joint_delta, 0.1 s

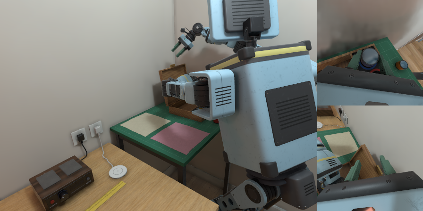R joints 136 1 -86 42 -61 65 -64, 654 85 1281, 32 67 -67, 86 9 50, 56. L joints 103 7 -93 67 -58 46 -55, 530 -152 944, -11 -76 -64, -99 14 0, 49. Torso joints 441. Base. Camera -519 671 1411, 87 -32 -37, -37 -93 -6

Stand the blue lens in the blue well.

L495499500497499499495491
